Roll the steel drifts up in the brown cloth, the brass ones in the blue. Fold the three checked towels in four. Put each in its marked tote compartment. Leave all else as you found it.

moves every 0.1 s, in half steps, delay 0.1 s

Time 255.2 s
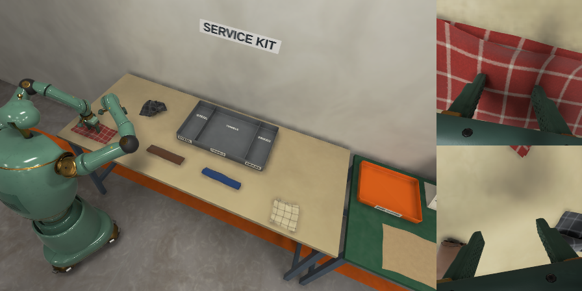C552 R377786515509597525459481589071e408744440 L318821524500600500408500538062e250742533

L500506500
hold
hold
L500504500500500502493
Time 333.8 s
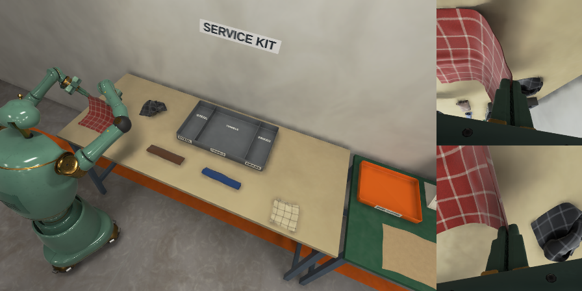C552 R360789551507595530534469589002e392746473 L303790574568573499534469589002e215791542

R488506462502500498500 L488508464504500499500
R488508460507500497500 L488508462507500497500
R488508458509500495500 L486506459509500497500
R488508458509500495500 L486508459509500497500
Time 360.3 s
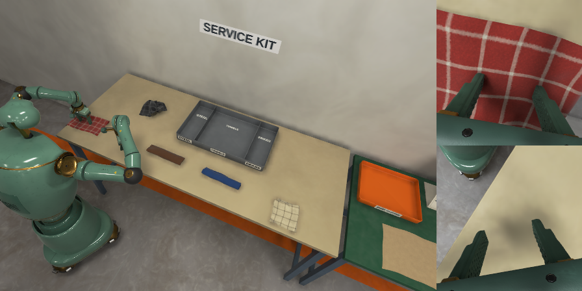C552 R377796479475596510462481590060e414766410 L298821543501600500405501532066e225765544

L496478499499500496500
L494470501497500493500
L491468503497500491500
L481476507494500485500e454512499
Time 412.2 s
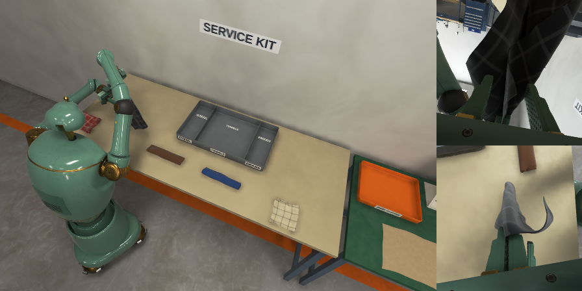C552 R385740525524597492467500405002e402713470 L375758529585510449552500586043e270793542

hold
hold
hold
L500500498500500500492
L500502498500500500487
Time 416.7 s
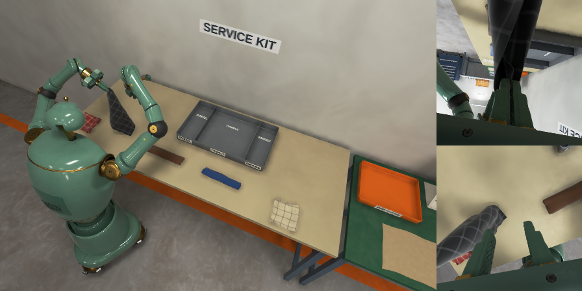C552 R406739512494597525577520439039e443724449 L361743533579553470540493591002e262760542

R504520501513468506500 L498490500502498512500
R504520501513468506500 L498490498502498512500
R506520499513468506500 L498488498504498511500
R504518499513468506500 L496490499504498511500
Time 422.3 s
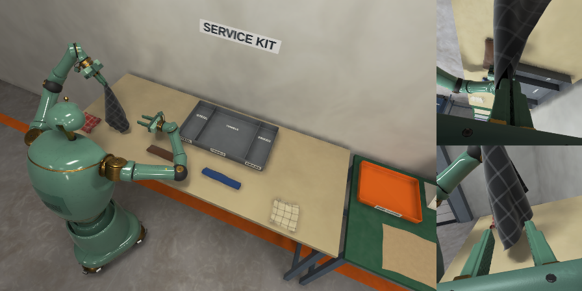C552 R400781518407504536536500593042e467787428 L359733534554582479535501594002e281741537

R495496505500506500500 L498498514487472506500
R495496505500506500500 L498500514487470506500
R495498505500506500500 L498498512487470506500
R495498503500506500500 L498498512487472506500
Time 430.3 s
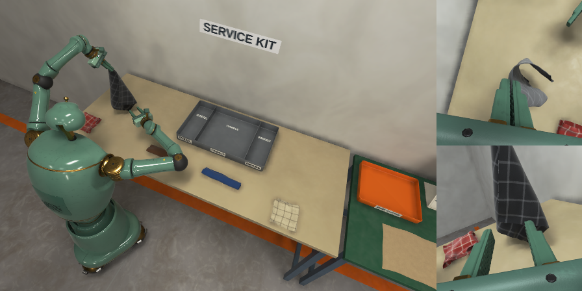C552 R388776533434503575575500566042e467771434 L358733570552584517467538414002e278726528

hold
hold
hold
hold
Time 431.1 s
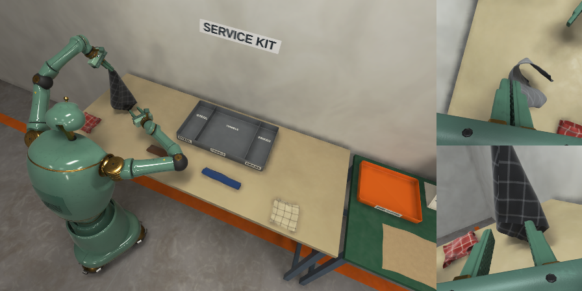C552 R388776533434503575575500566042e467771434 L358733570552584517467538414002e278726528

hold
hold
hold
hold
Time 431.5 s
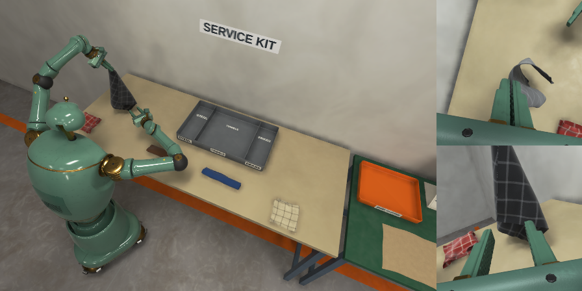C552 R388776533434503575575500566042e467771434 L358733570552584517467538414002e278726528

hold
hold
hold
hold
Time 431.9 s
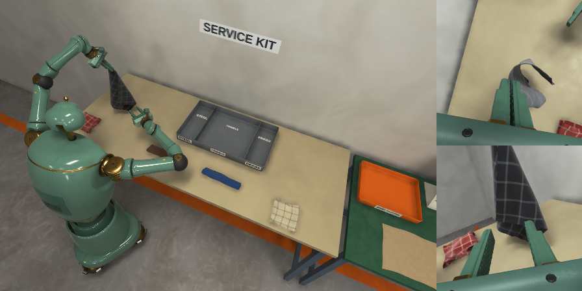C552 R388776533434503575575500566042e467771434 L358733570552584517467538414002e278726528

hold
L498500500
R498500500
Re498496500 Le498494500
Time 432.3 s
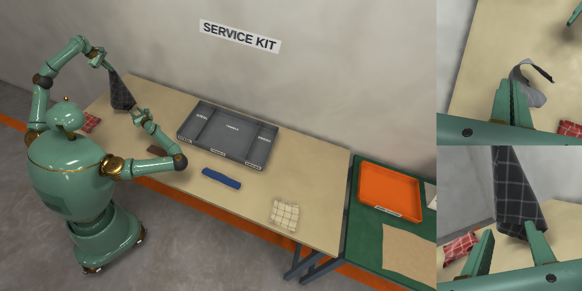C552 R388776533434503575575500566042e467771434 L358733570552584517467538414002e278726528

R500500498e496498497 L500500498e496488497
Re497502495 Le494488499
Re494504497 Le492488501
R498502500e492506497 L498502500498500500500e492486499
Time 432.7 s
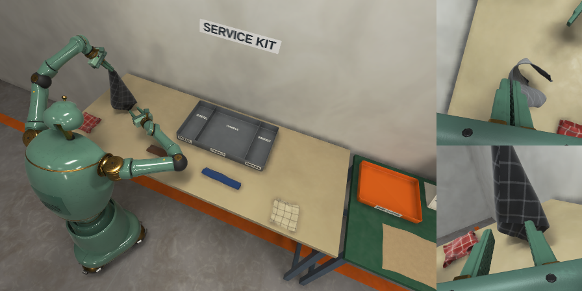C552 R388776533434503575575500566042e466771434 L358733570552584517467538414002e277724527

Re491508494 L498502500e492484499
Re491508494 Le492484499
Re496504497 Le497498504
Re491504494 Le493490503
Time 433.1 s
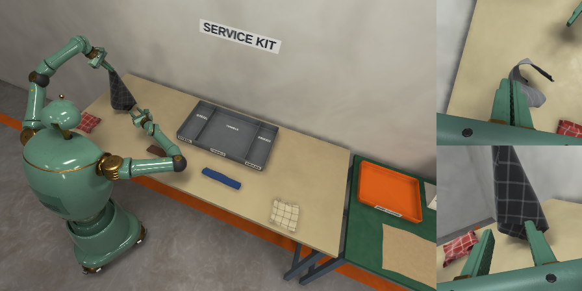C552 R388777533434503575575500566042e466772433 L358734571552584516467537413002e276722527

Re487504492 Le490480498
Re485506492 Le488478498
Re483508489 Le488478498
Re481510489 Le490478496
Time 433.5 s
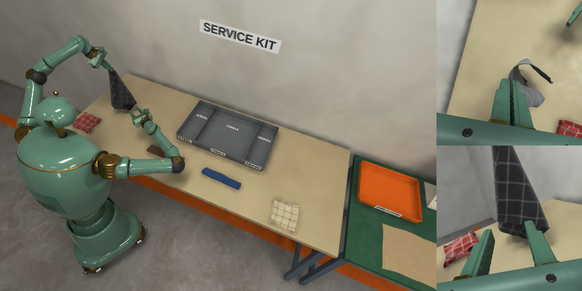C552 R388776533434503575575500566042e463773432 L358734570552584516467537413002e274719527

Re481508489 Le490478496
R498500498e480506489 Le492480497
Re478504488 Le492478497
R498500500e478502488 Le493476495
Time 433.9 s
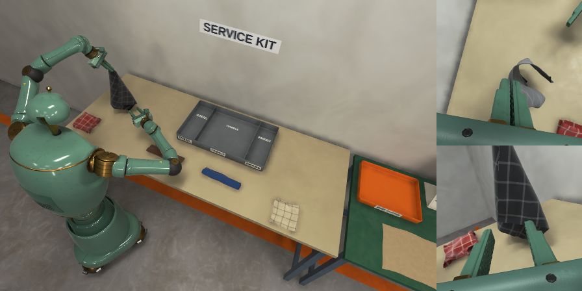C552 R388776533434503575575500566042e459775429 L358734570552584516467537413002e272714526

Re478502488 Le493478495
Re478500488 Le494480497
Re478496488 Le495478495
Re478494488 L498498498e495478495
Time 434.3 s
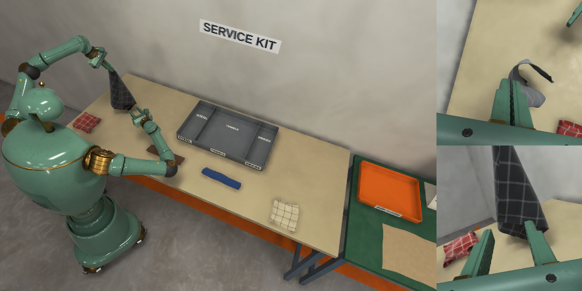C552 R388776533434503575575500566042e454775427 L358734571552584516467537413002e271709525

R498498498e478492488 Le495478495
Re475492490 L500498498e497478495
Re475490490 Le497478495
Re475488490 Le497478495
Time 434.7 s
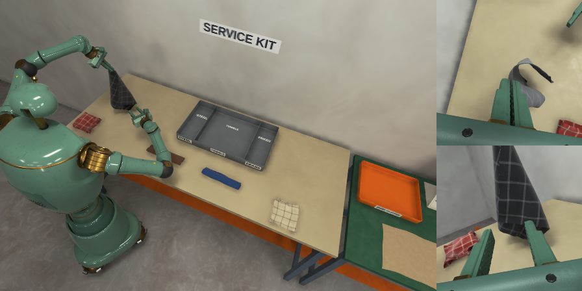C552 R388776533434503575575500566042e449774424 L358734570552584516467537413002e270704524

R500498498e479490493 L498498498e496482497
Re485492494 Le498486498
R500498500e488492496 Le498490498
Re492492499
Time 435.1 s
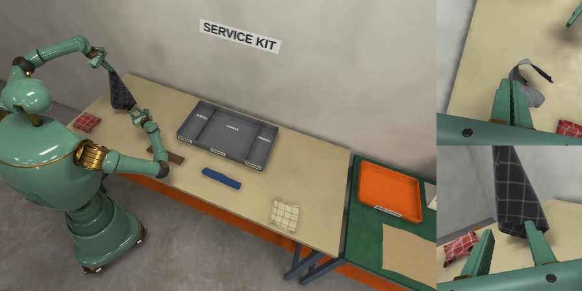C552 R388776533434504575575500566042e444772423 L358734570552584516467537413002e269700523

L498496498
hold
L500496500
hold
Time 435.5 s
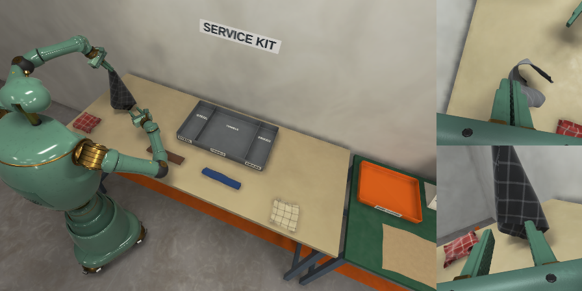C552 R388776533434503575575500566042e443771422 L358734570552584516467537413002e269699523

hold
hold
hold
hold
hold
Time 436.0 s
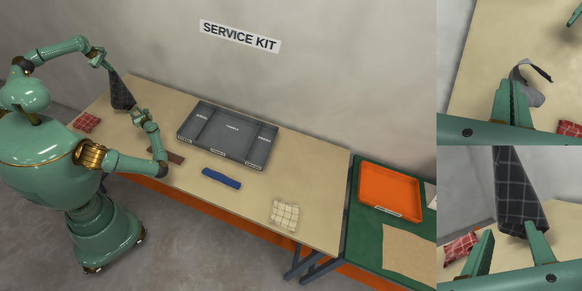C552 R388776533434504575575500566042e443771422 L358733570552584516467537413002e269699523

hold
R486498498494512497500 L498498498498496500500
R472494496491524494503 L498498498498490500500
R469490491491526494500 L498496500496488499500
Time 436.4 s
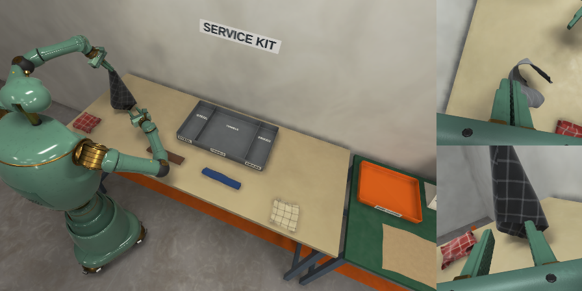C552 R386776533439507579579501561042e445769423 L358734570551584517469536412002e269699523

R477494490490526496505e536398544 L500496500496490499500
R483498493489528494500e517418545 L500498500496490499500
R479500493487528492500e502444549 L500498498496488499500
R475502490487530492500e492468549 L498498498496488499500
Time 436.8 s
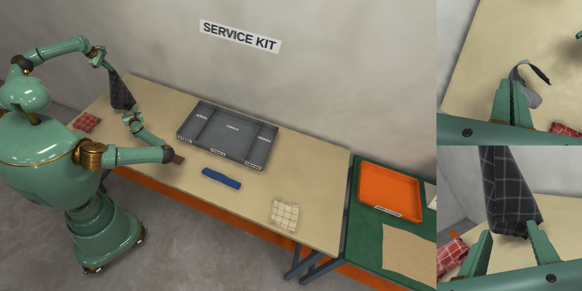C552 R380775532457514589590502544047e452750431 L358733570550584518477534409002e269697523

R475498490487530492503 L498498500496488501500
R473496492487528492500 L500496500496488501500
R471496491487528494500 L500496498496488499500
R470496495488530496500 L498496498496488499500
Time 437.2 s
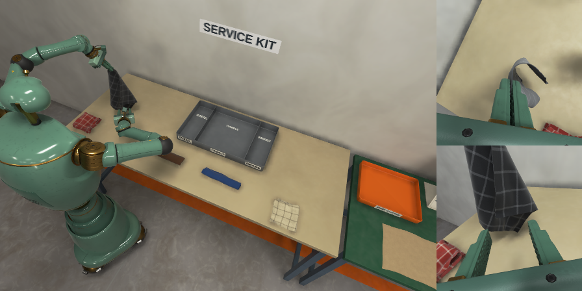C552 R375774530477524594597501523050e449746441 L358733570548585520485531406002e270696522

R471498506488532498500 L498498500496488497500
R472498512488532500500 L500498500496488497500
R472498512488532502500 L500498500496488499500
R472498512488530502500 L500496498496488499500
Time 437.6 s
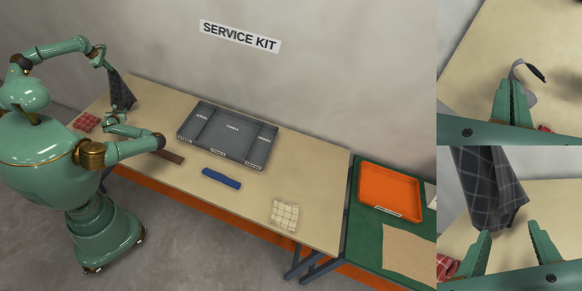C552 R369775531500534594600501500050e438753453 L358733570547585522494528404002e270695522

R472498512488530502500 L498496498496488497500
R472498510488532502500e417538540 L498498498494488497500e501482492
R472498510488532502500 L500498498494488497500e506470487
R472498510488532502500 L500496498496488499500e508468485
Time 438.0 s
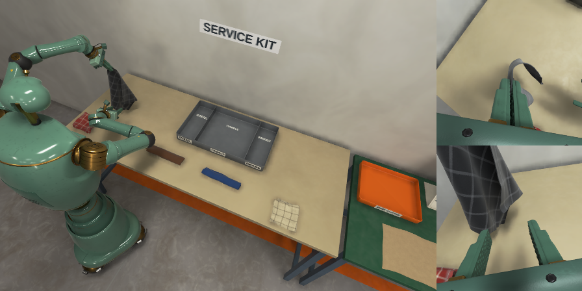C552 R363775534520543588597501478050e422761462 L358733570546586523503524403002e270693521

R472498508488532502500 L500498498496488499500e511466483
R479498505492522501500 L498498500496492497500
R490498500498510500500
L500498498
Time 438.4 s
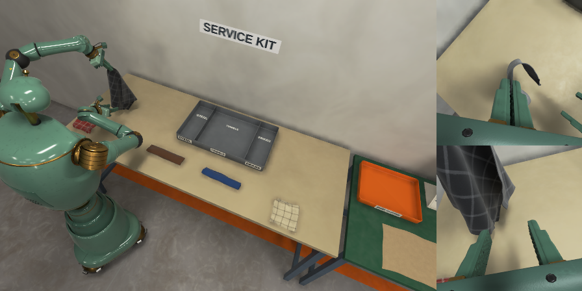C552 R358775535535550579592500460050e404768466 L358732570546586524510521403002e272687518

hold
R500500500500500500500
hold
hold
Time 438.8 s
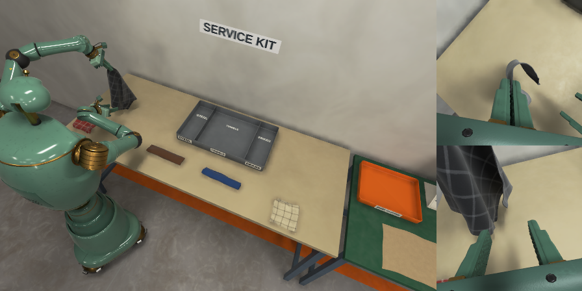C552 R358775535535550579591500459050e402769466 L358732570546586523510521403002e272687518

R500498498
hold
hold
hold
hold
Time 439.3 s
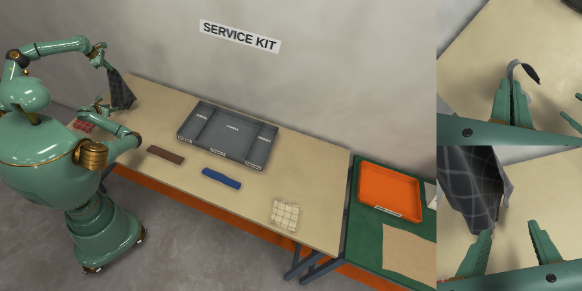C552 R358775535535550579591500459050e402769466 L358732570546586523510521403002e272687518

hold
hold
hold
hold
R506502515504504499500
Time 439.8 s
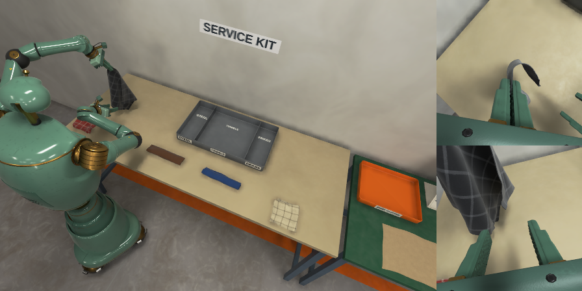C552 R358775535535550579591500459050e402769466 L358732570546586523510521403002e272687518

R509506532509510495497
R510508538511512494500
R509508536511510494500
R510506536513510494500
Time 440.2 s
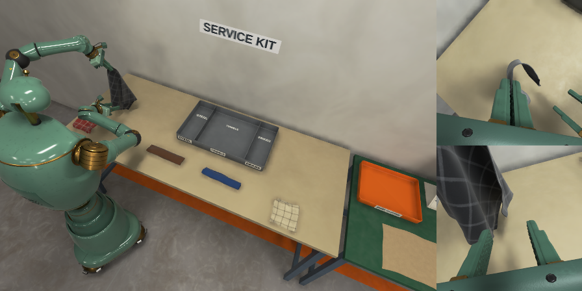C552 R360776541541545579589499454047e401767468 L358732570546586523510521403002e272687518

R510508536511508496500
R511508532507504497500
R514512528502502498496
R518512527
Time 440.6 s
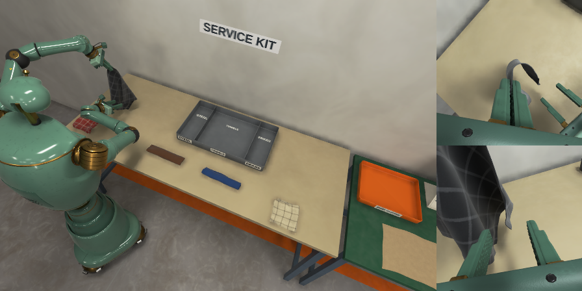C552 R362778549548538579586500449047e399764471 L358732570546586523510521403002e272687518

R516512527
R516512525
R516512527500498502497
R518512527
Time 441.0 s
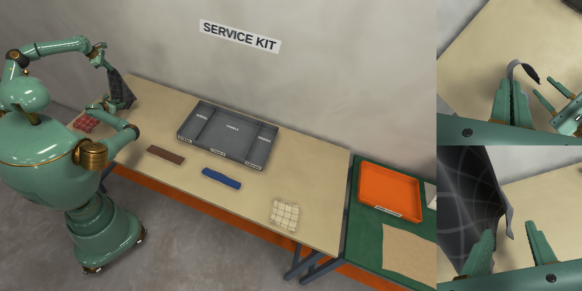C552 R366781555548537579585500448043e400761472 L358732570546586523510521403002e272687518

R516510525500500500500
R508506513
hold
hold
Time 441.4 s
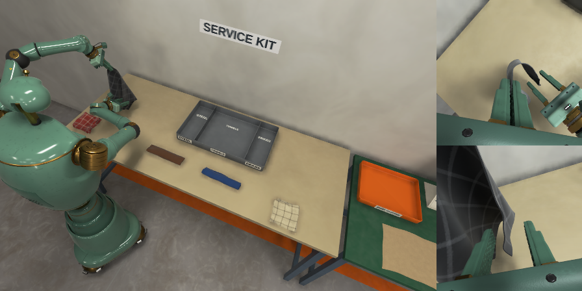C552 R369784560548537579586500448040e400758473 L358732570546586523510521403002e272687518

R500498498
hold
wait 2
R500498498500500500490
R500500500
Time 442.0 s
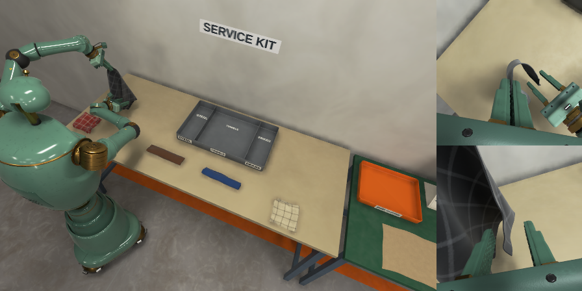C552 R369783560548538579586500448040e400758473 L358732570546586523510521403002e272687518

hold
R498500500
R498500498500500500490
R498500498
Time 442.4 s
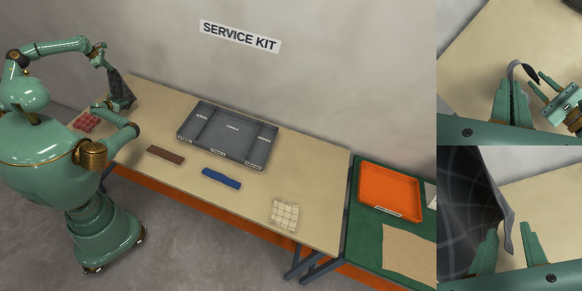C552 R369784560548538579586500448020e400758474 L358732570546586523510521403002e272687518

hold
R498500498500500500490
hold
R498500500
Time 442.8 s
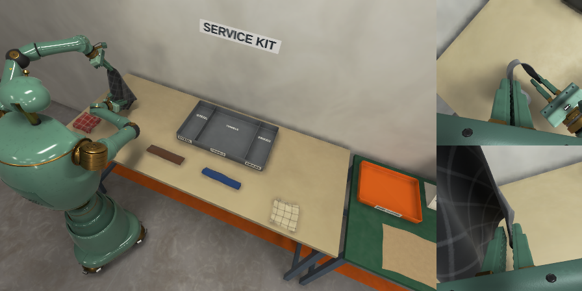C552 R369784560548538579586500448010e400759473 L358732570546586523510521403002e272687518

R500500500500500500490
hold
R498500498
hold
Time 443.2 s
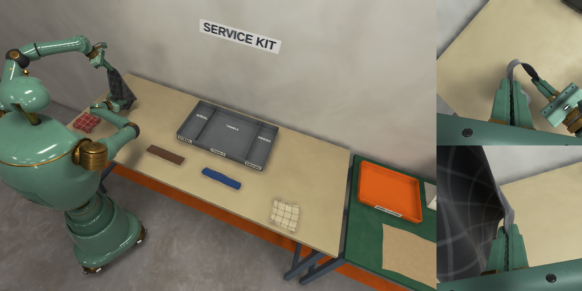C552 R369784560548538579586500448002e400759473 L358732570546586523510521403002e272687518

hold
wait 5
R505496493498488502500e533488497 L496498497498502500500
R509492483496476501500e564480492 L494498497498506500500
R511490480493472503500 L495498495496508499500
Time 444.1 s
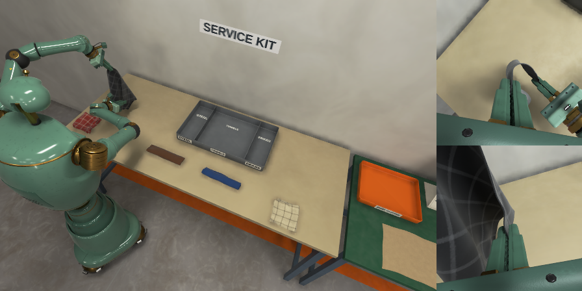C552 R369784560545538581587500451002e402758473 L357732570546586523509521403002e271687518

R511490480491470503500 L493500495496508499500
R509488481491470503500 L490500496496506499500
R509490479493470503500 L491500494496506499500
R509490479493472503500 L493498495496508499500
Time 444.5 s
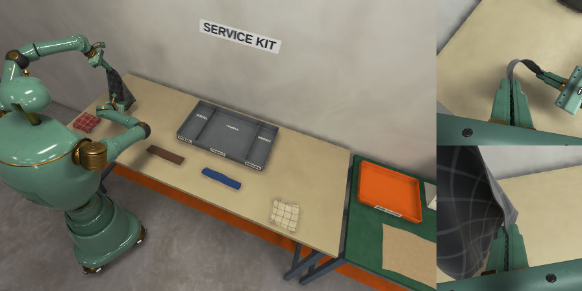C552 R371782555526543586596499471002e417753470 L356732570548586518503519402002e270689519

R509488479492472501500 L493500495496508499500
R511488481488470500500 L492500497496508499500
R515486484486470500500 L491500494496508497500
R514484486486472498500 L491502494496508497500
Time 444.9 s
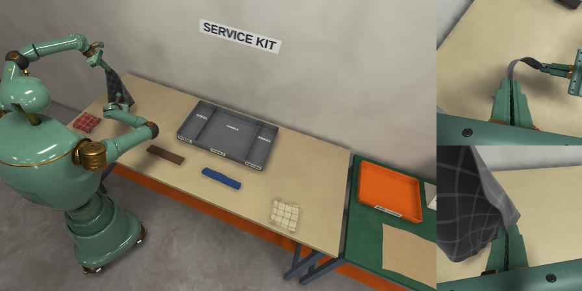C552 R373779551507549587600499492002e429746465 L354732569549586513498516401002e269690520

R514484486484472498500 L491502494496508497500
R516486486484472498500 L491502494496508497500
R516486486484472499500 L491502494496508497500
R515484484484472499500 L491502494496508497500
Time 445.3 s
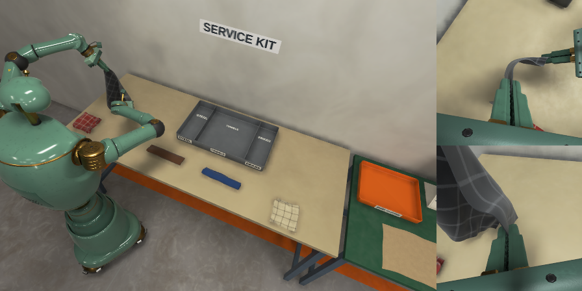C552 R376776548490558581599498514002e438736460 L352733568551585508492514401002e266692521

R515484484484472498500 L491502494496508497500
R515484484484474498500 L491502494496508499500
R517484484484474498500 L491502494496508497500
R516478488485474494500 L491502494496508497500e494504501
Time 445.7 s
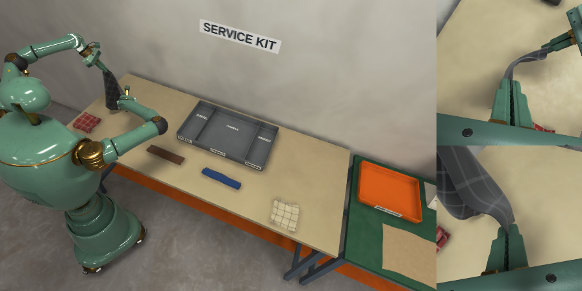C552 R379773545476567570594499534002e443726456 L350734567553585502486511402002e265694521

R518474491483474489500 L489504494494506497500e490502498
R515472492482474487500 L489504492494506497500
R515472492482474487500 L489504492496508497500
R516472490484474487500 L489506492496508497500
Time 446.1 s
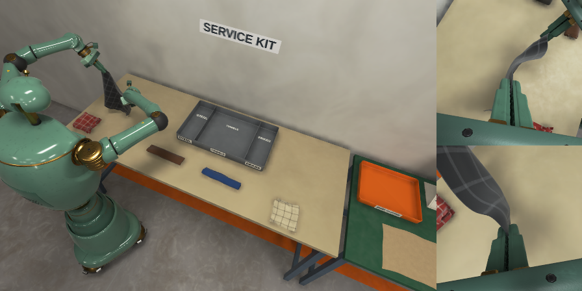C552 R383768543468576556586498551002e443716455 L348735566555584497482509402002e263695522

R516472490484474487500 L489506492496508497500
R515474492484476487500 L489504492494508497500
R513472492484476487500e485504518 L489504494495508495500e489518504
R513470492484474487500e484534524 L489504494497506495500e485522506
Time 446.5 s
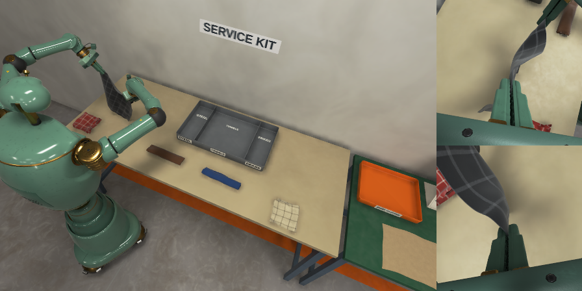C552 R387762541467585540575498567002e441712457 L346736565556582491476506403002e260697522

R515472492482474487500e477544529 L489506492496506497500e487520504
R515470492482478483500e468516533 L487506490494506497500
R511464494485480477500e465484529 L487504490495506495500
R505462495488480474500e458468534 L486506488495508495500
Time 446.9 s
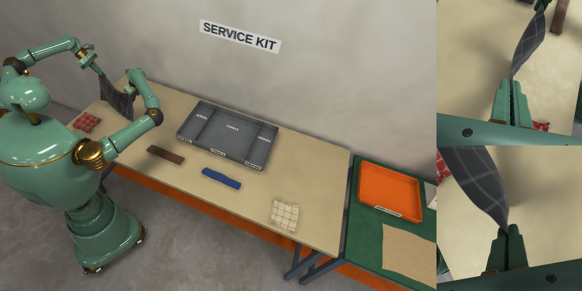C552 R390756540470593523561500579002e437718463 L344737563558580486472504404002e257701523

R505460495486480473500e455466531 L486506488495506495500e484522501
R509462497486480475500e453470531 L488508488495506495500e483526503
R509460497486480475500e451468527 L488508488495506495500e484524499
R507460497488480474500e450464524 L488506488495506495500
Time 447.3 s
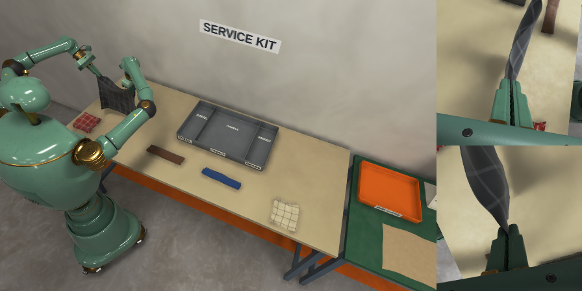C552 R392748539485598510548499588002e427711469 L341739561561577481468502405002e254705523

R507462497488482476500e450468520 L488504488497506495500
R505476497492488485500
L498502498498502498500
hold
